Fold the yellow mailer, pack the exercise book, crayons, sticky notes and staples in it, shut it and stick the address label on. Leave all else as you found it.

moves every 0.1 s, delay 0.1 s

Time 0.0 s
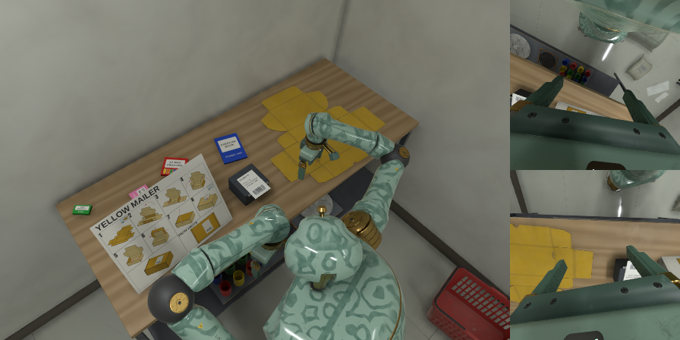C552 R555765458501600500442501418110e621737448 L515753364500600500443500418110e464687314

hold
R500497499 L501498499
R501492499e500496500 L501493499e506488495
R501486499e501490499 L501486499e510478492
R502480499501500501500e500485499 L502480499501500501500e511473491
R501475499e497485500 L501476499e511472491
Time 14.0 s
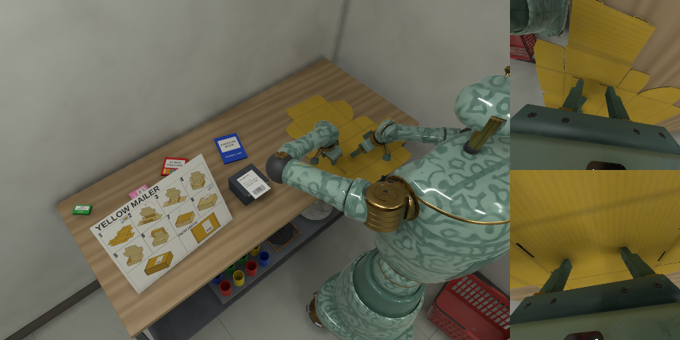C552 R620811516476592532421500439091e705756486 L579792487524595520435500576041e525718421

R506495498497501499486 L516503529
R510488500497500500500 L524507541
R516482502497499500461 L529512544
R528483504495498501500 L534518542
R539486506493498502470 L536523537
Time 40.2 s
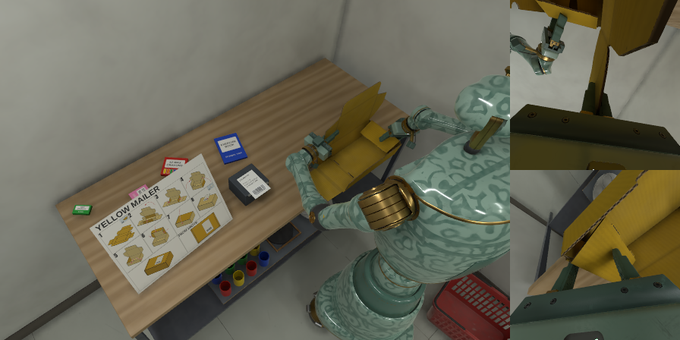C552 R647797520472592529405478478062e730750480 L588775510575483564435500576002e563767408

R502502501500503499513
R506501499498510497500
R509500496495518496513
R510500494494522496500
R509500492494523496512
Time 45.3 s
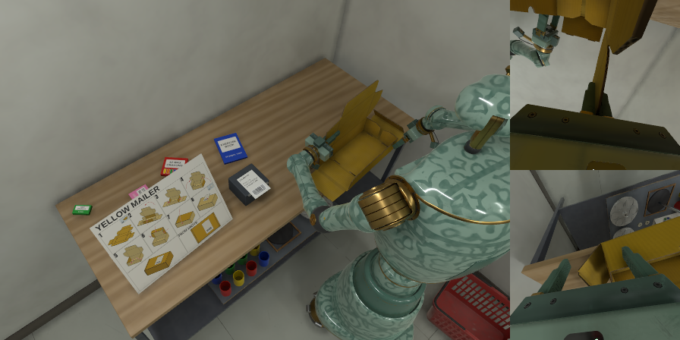C552 R664800520473593524422494437095e744738479 L588775509574483565434500576002e564767406

hold
hold
R496501506499490501503
R492501510499480501507
R491500511499476501500
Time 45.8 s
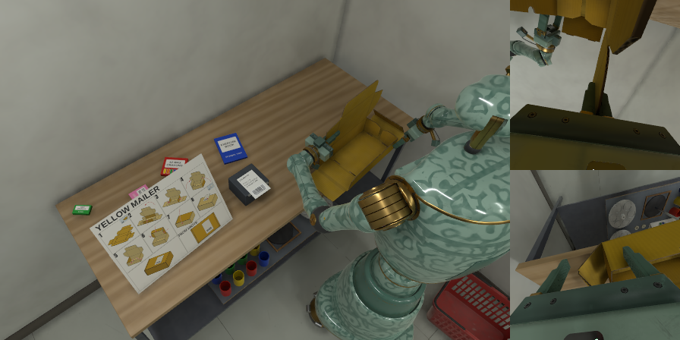C552 R663800522470593520429493430102e744737479 L588775509574483565434500575002e564767406

R492499509499476500496
R492499505499476499500
R491498501500476498484
R488498495501477496500
R487498491502477495481
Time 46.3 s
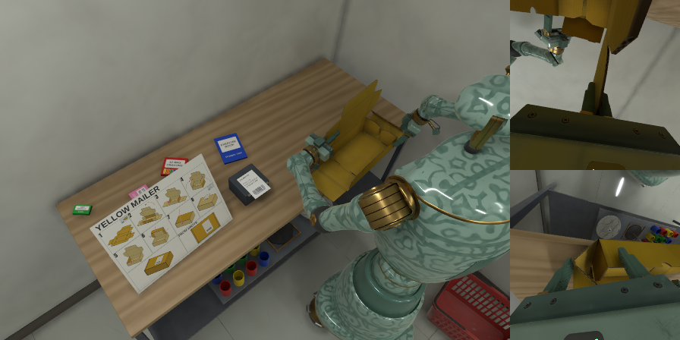C552 R659800524467594504467492406082e739737484 L588775509574483565434500575002e564767406

R488498490504477495500
R490498492506479495492
R494499495504487496500
R497499498
hold
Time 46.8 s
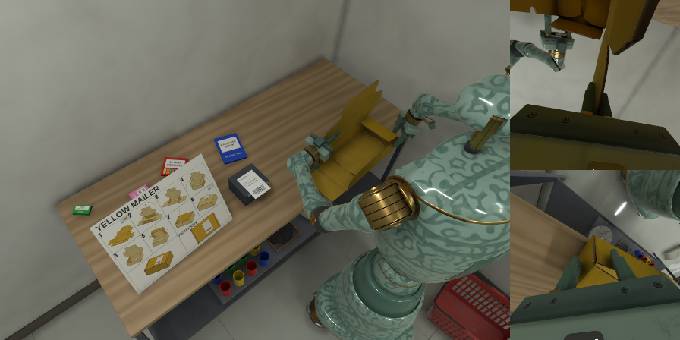C552 R654799520475597500499500400055e733739488 L588775509574483564435500576002e564767406

hold
R498496496491500501503
R497491493481500502512
R497488494476501504500
R498486495475502505509
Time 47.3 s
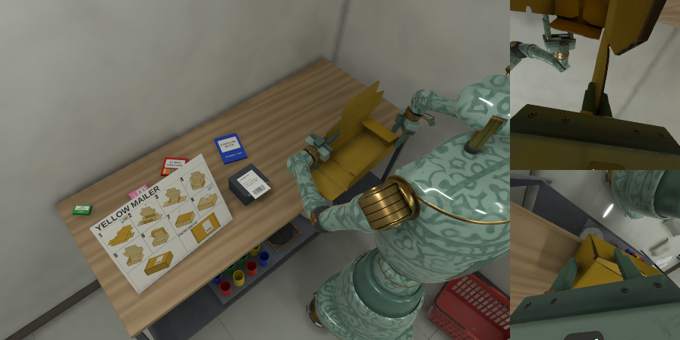C552 R653797519473595483500483402067e730738490 L588775509575483564435500576002e564767406

R497487497477507508500
R496490498480512510500
R495494500485518510500
R494498502490522509496
R492499504493524508500
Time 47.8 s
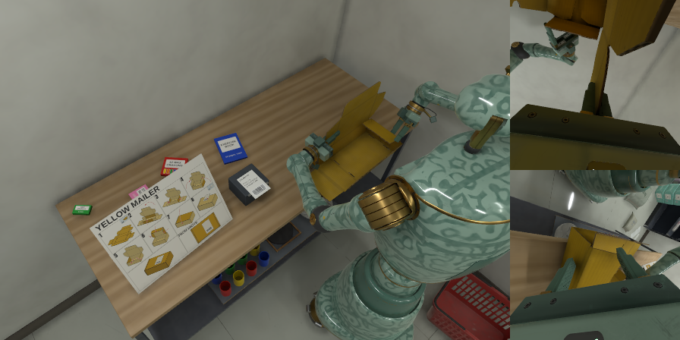C552 R651792518453578460486448416076e729738492 L588775509575483564435500576002e564767406

R492500505494525507493
R492500505495526503500
R494501506497526499495
R494504507500526496500
R495508507504524493497
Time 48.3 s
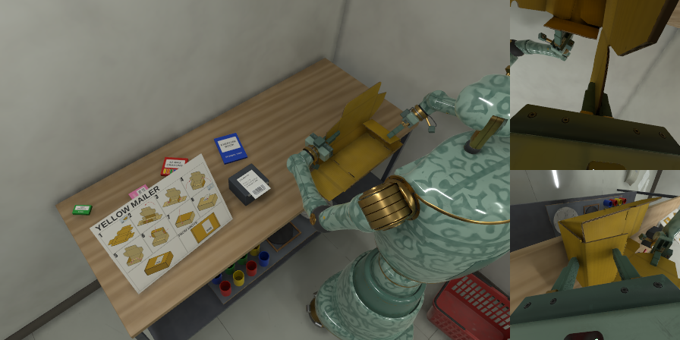C552 R648793521434573482453441435063e737738485 L588775509575483564435500576002e564767406

R494512505509516487500e499503499
R494514504511508483500
R495511503508504488500
hold
R499509502
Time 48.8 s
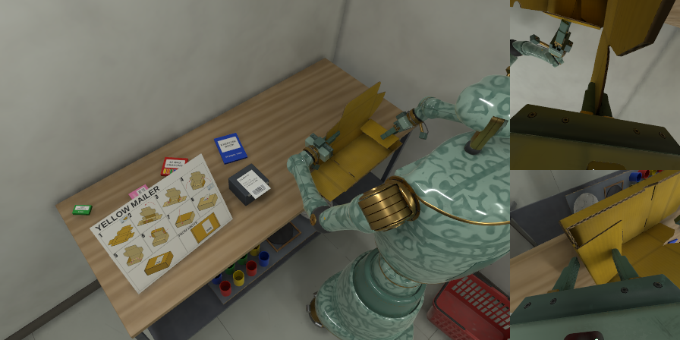C552 R645796523447584505430460441060e737739485 L588775509575482564435500576002e564767406

hold
hold
R501509500501508498500
R503509499501516498505
R505509498501520498500
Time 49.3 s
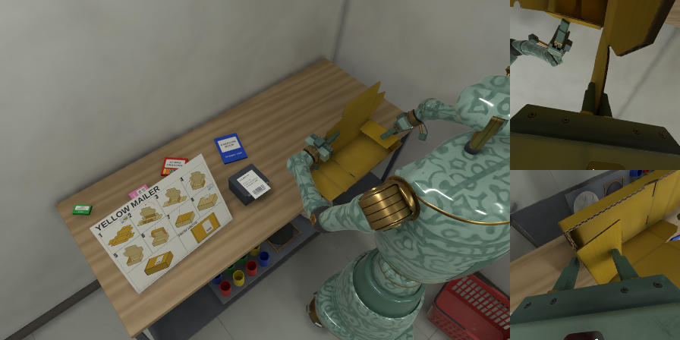C552 R645796523446584509426459446060e737739485 L588775509575482564435500576002e564767406

R505509496501520499507
R506509496502520499500
R507508495502519498507
R507508494503519498500
R507507494504519498507
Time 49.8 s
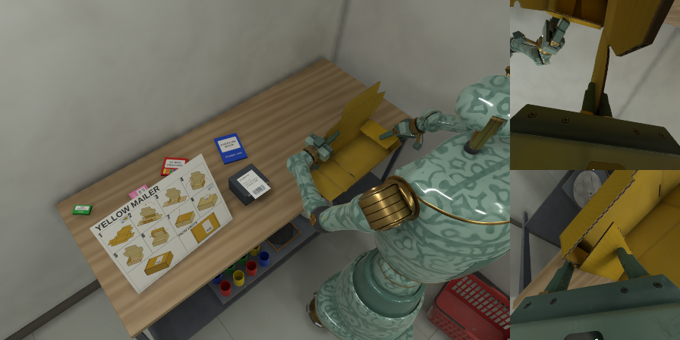C552 R648797521452582531413458475079e741742479 L588775509575482564435500576002e564768406

R507507494505518498500
R506506495506518499500
R503507496507516502500
R500506497508512504500
R499506497505507503500
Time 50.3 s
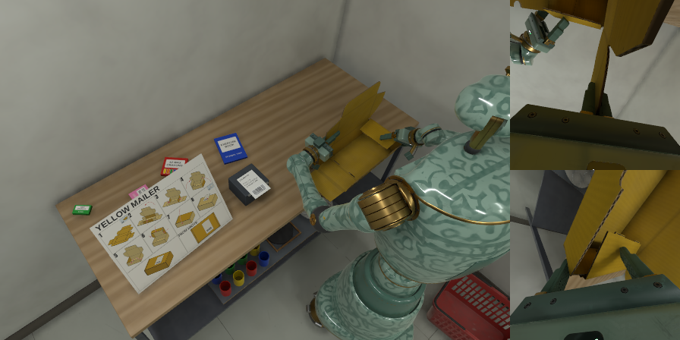C552 R650798518462575554411455499087e740751469 L588775509575482564435500576002e564767406

hold
hold
R499505499498500500497
R500505499498500500496
R500505499498500499509
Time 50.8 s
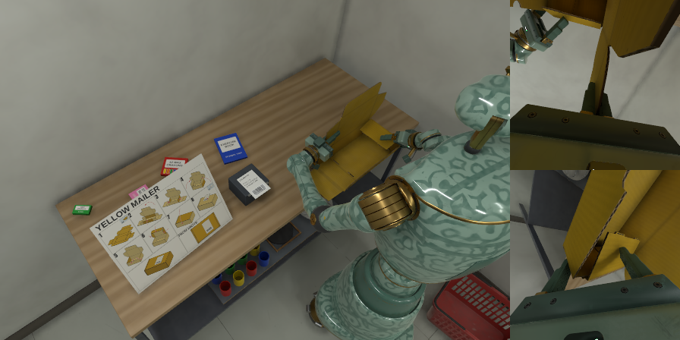C552 R650798518462572558412453501085e739754465 L588775509575482564435500576002e564767406

hold
hold
hold
R500500500500500500500 L500500500500500500500
hold
